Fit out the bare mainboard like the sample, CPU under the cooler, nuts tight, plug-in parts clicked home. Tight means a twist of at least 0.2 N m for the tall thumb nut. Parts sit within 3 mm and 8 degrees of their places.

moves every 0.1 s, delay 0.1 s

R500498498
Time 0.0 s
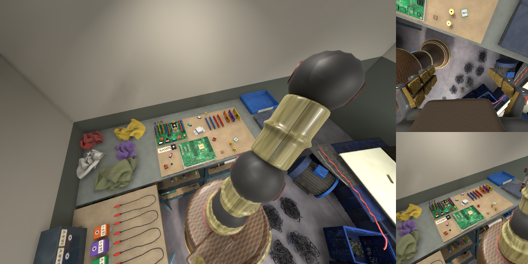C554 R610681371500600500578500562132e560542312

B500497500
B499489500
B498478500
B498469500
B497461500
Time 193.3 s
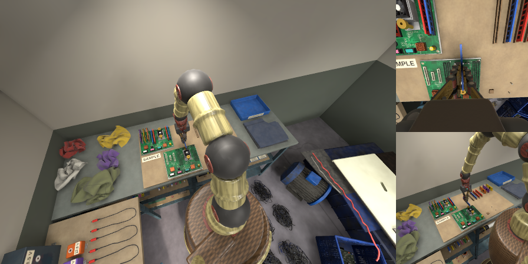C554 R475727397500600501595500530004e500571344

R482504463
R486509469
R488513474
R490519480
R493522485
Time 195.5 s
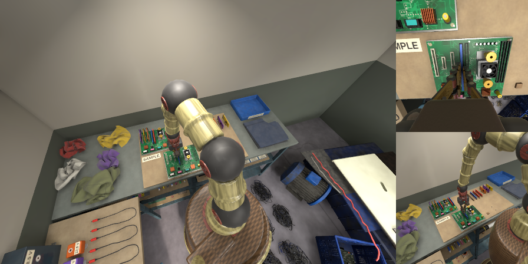C554 R465742377500600500595500530004e488577340

R501505500
R501508500
R501511499
R501514499
R501517500
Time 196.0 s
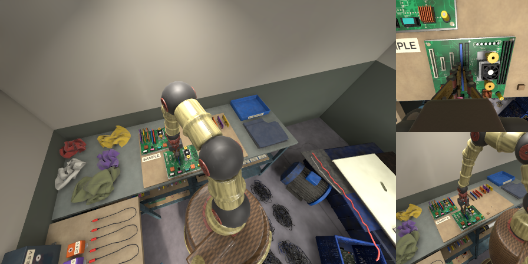C553 R464744377500600500595500530004e487579342

R501519499
R501520499
hold
hold
R501512499
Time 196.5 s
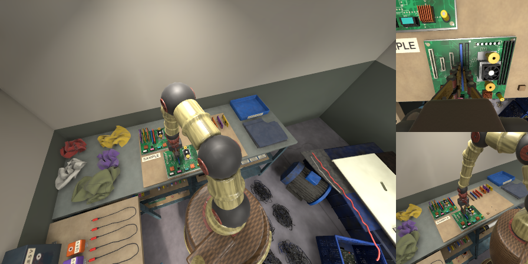C553 R463745379500600500595500530004e485580345

R501505499
R501500499
R501497499
hold
R501496499
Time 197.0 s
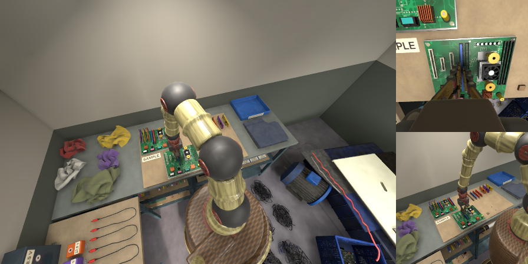C554 R465744377500600500595500530004e487579341

hold
hold
R501496499500500500510
R501496499500500500508
hold
hold
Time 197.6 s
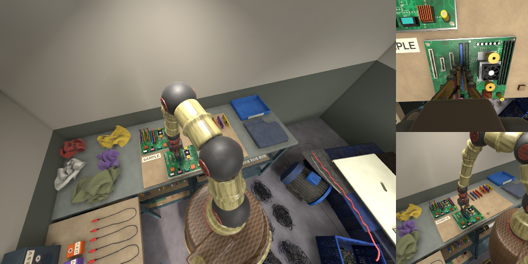C554 R465745376500600500595500530004e488579341

hold
hold
R501494501
R501483502
R508473509500500500507
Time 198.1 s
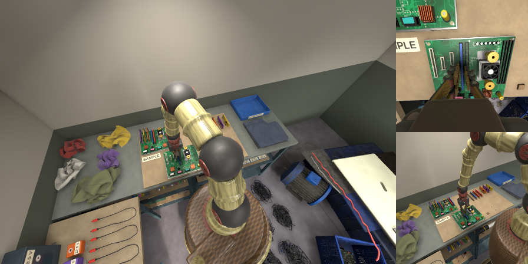C554 R465743377500600500595500530014e488578341

R518470521
R528476534
R533485543
R536494546
R536499548
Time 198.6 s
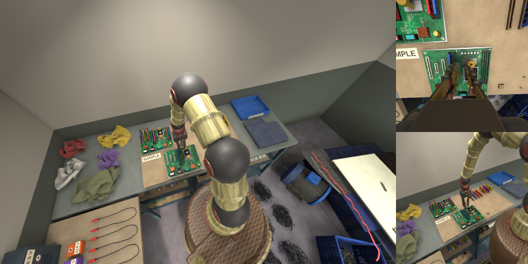C553 R474732390500600500595500530021e497571343

R536500547
R536500546
R535500546
R535500545
R534500546
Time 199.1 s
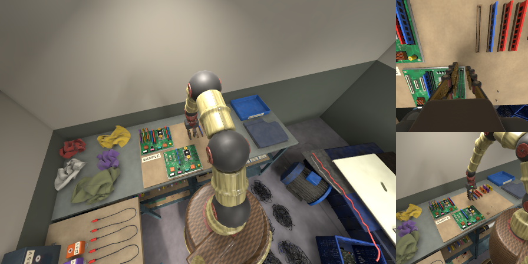C554 R493732414499600499595501530021e509578354

R534500546
R532501542
R527502535
R522505528
R519508525
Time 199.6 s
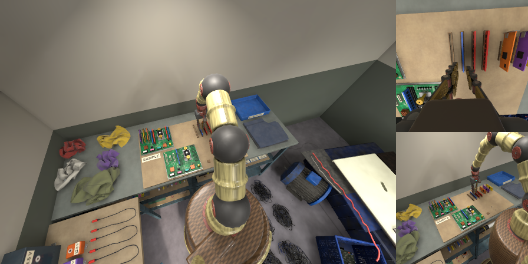C554 R509733436499600499595501530021e518588364

R515510520
R510512512
R505510505
hold
R500499499
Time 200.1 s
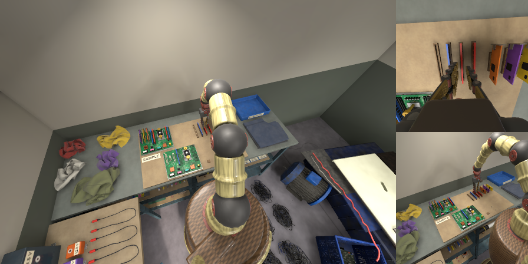C554 R516740445500600499595500530021e522597370

hold
hold
hold
R499498499
hold
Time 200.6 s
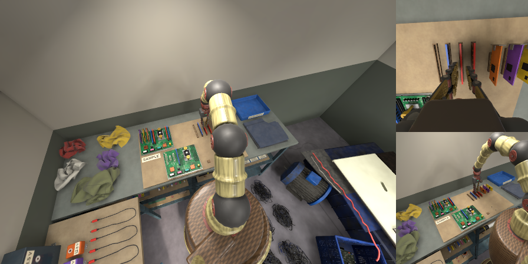C554 R516740446500600500595500530021e522597370

R499497498
hold
hold
hold
R500506499
R499513499500499500500
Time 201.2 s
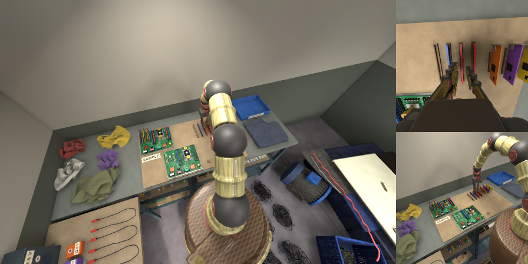C554 R516740446500600500595500530021e522597370

R499516498
R500512499
R500506498
hold
hold
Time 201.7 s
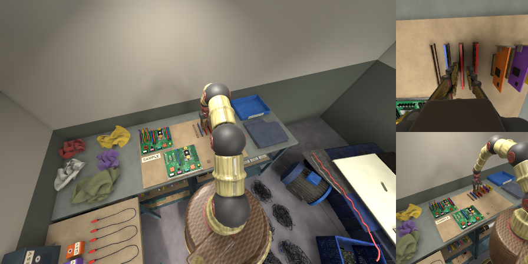C554 R516747446500600500595500531021e522602372

R500498499500500500479
hold
hold
hold
hold
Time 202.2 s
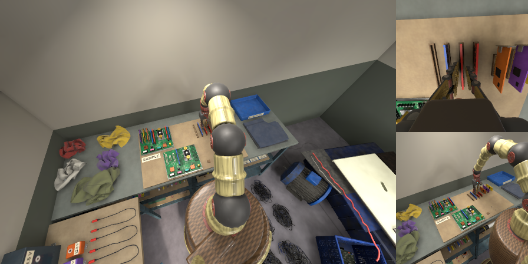C554 R516747446500600499595500531016e522602372

hold
hold
hold
hold
hold
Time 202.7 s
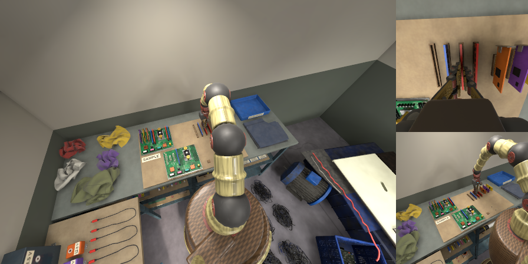C554 R516747446500600500595500531004e522602372

hold
hold
R500492498
R500485498
R498475496
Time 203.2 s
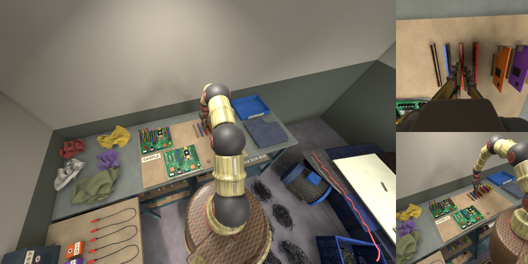C554 R516746446500600500595500531004e522602372

R496470491
R488466481
R480468470
R473475461
R470483456
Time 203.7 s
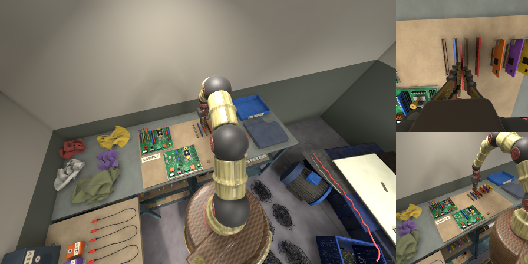C554 R511732439500600500595500531004e519588364

R469490453
R469493454
R469495454
R469495454499501501500
R468494453
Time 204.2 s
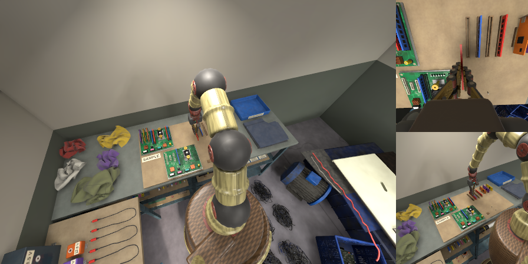C554 R496727417500600500595500531004e511575353

R468494453
R468495454
R470497455
R473500460
R477503466
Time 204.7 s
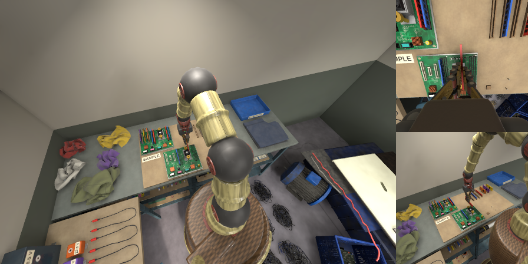C554 R478725392500600500595500530004e500567339

R481508472
R485513476
R489520481
R492523486
R495522492
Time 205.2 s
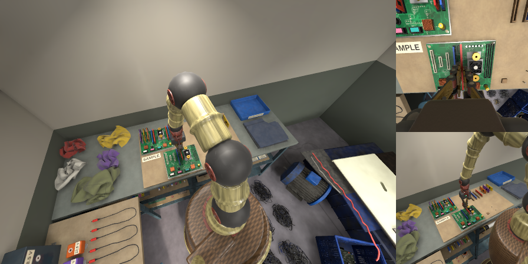C554 R469733379500600499595500530004e493571338

R498516497
R501508498
hold
hold
hold
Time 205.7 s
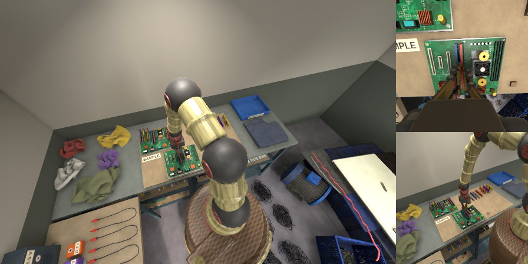C554 R468739377500600499595500530004e491574339

R501499500
hold
R501499501
R502499501
hold
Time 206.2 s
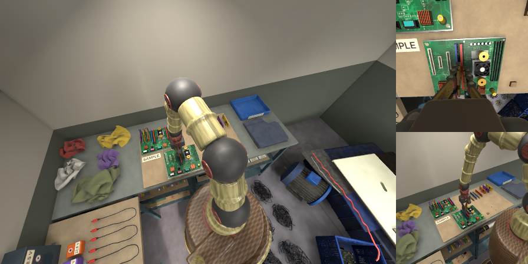C554 R468739378500600500595500530004e491574340

hold
hold
R500502499
R500505499
R501506499
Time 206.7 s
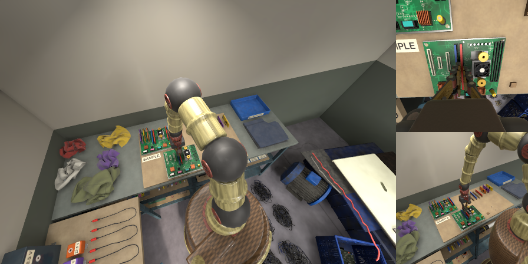C554 R468740378500600499595500530004e491575340

R501504499501500500500
R501503499
R501502499
R501502499
R501501500500500500510
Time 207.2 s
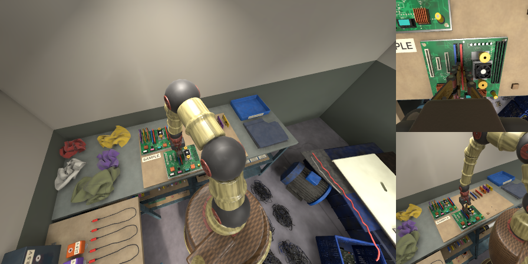C554 R468742378500600500595500530004e490577341

R501500500499500500504
R501499500
R501498499500500500500
R501498499
hold
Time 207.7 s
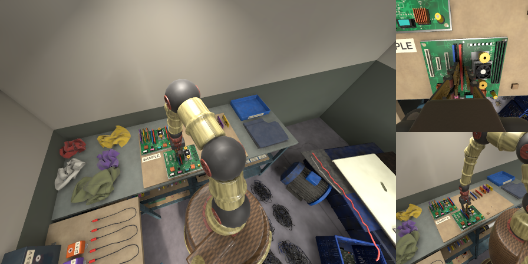C554 R469742378500600500595500530013e490577341

hold
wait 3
R501498498
hold
hold
hold
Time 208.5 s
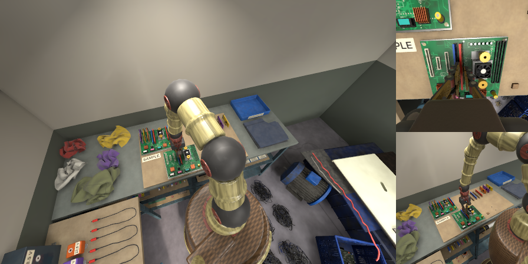C554 R469742378500600500595500530010e490577341

R501495500
R501492500
R501491500
R501493499
R501495499
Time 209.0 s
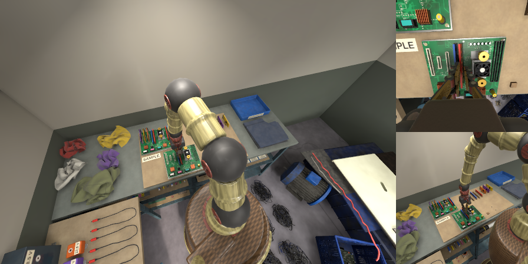C554 R469739378500600500595500530010e491575340

hold
hold
R500499500500500500490
hold
hold
hold
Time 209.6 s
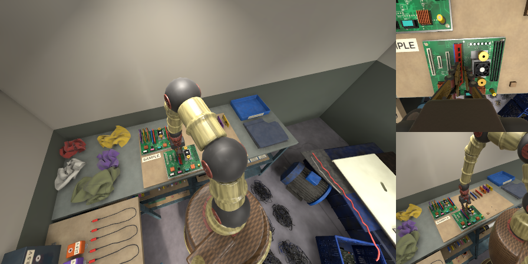C554 R469739378500600500595500530010e491575340

hold
hold
hold
hold
R501501499
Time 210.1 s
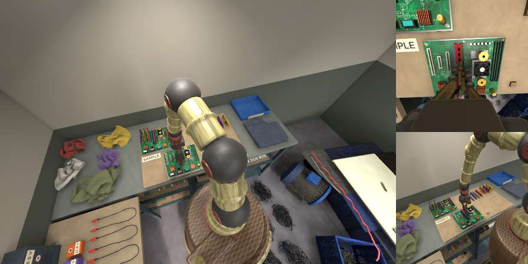C554 R469739378500600500595500530000e491575340

R500503499
R501504499
R501504500
R502505499
R502507499
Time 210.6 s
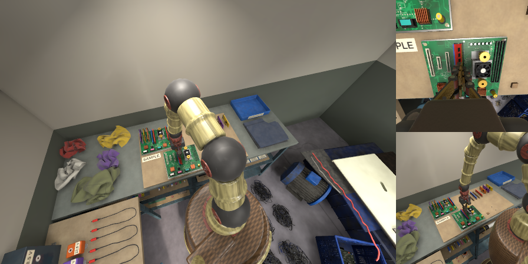C554 R469741378500600500595500530000e490576341

R501508499
R501508500
R501505499
hold
R500501499
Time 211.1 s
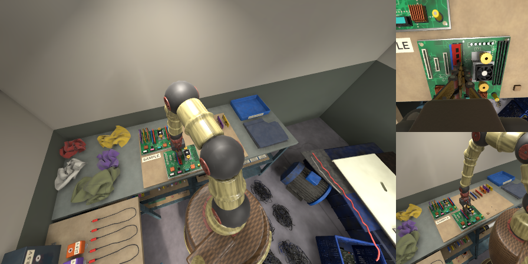C554 R469745378500600500595500530000e489579343

hold
R500500499
R499496498
R497492497
R493490496
R490491496
R488494496
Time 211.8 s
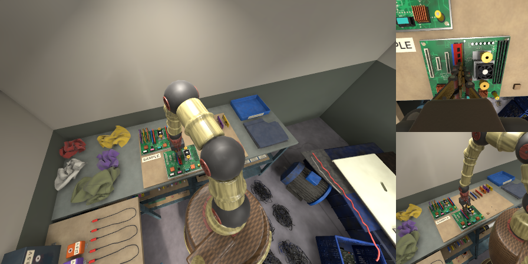C554 R467743377500600500595500530000e489578341

R488495496
R491499497
R497503498
R501504499
R502504500
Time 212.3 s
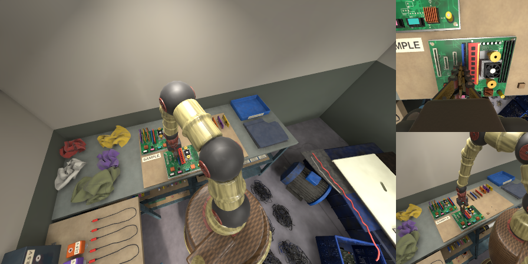C554 R463742376500600500595500530000e487577340

R503504500
R504504500
R504504500
R504503500
R504503500
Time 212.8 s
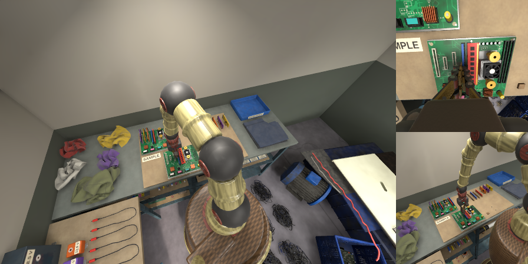C553 R463743377500600500595500530000e486578341

R505503500
R505503500
R505503500
R505503500
R505503500
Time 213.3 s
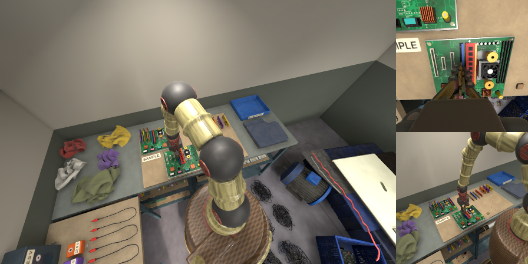C553 R465743377500600500595500530000e487578341

hold
hold
hold
R502498499
R503494499
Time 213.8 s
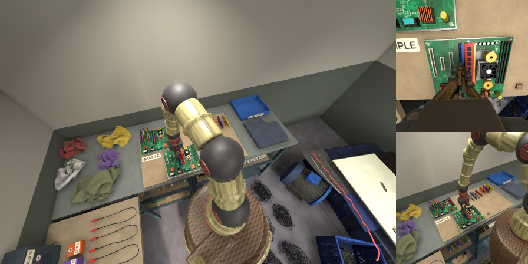C553 R465743377500600500595500530000e488578341

R503495500
R504499500
R503504500
R501505500
R499503499
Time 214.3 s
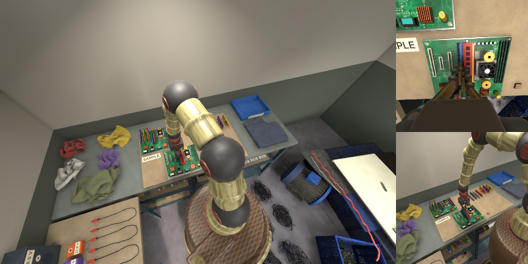C554 R466743377500600500595500530000e488578341

R498503499
R497503499
R497503499
R497503499
R498503499
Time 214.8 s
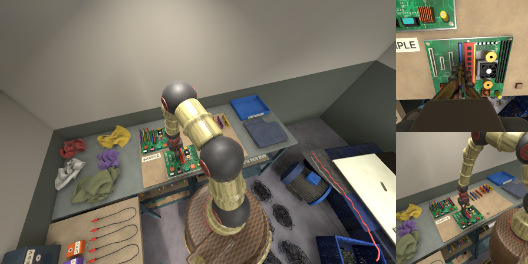C553 R465743377500600500595500530000e487578341

R498503499
R498503499
hold
hold
hold
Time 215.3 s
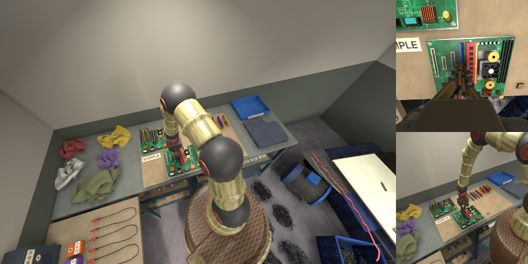C553 R464743377500600500595500530000e487578341

R500498499
R500494499
R500496499
R501500499
R501504499
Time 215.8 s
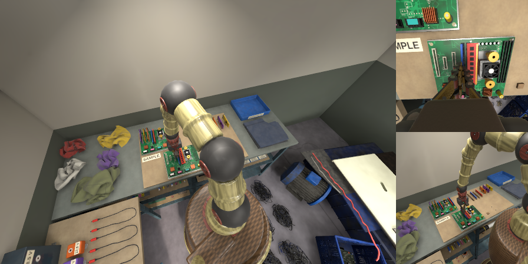C554 R464742376500600500595500530000e487577339

R501503500
R502503500
R503503501
R504503501
R504503501
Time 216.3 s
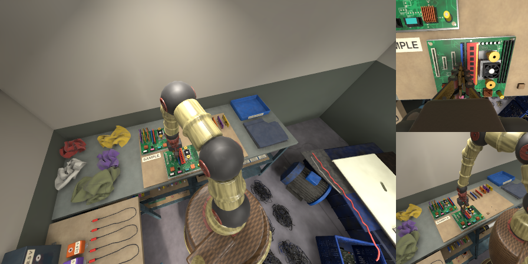C553 R464743377500600500595500530000e487578341

R505503501
R505503501
hold
hold
hold
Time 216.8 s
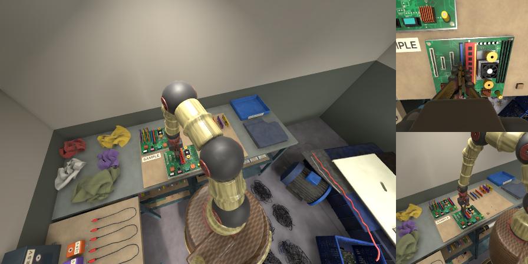C553 R465743377500600500595500530000e488578341

R502496499
R502489498
R505487492499500500500
R510489485497500499500
R516495477494500498500
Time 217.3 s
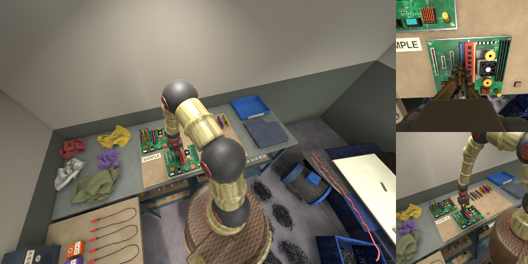C554 R466740375500600499595500530000e489575338

R519499473493500498500
R521501471492500498500
R521501472492500498500
R518503476493500498500
R513506482495500498500
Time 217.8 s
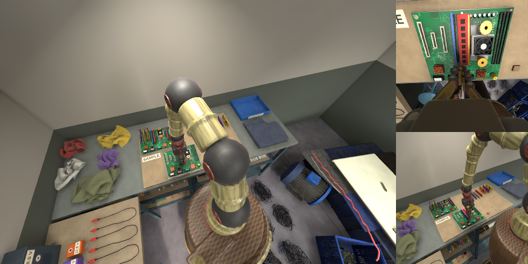C554 R475739362503599488595500530000e492573338

R507511490
R503514496
R500513501
R499509505
R498504508
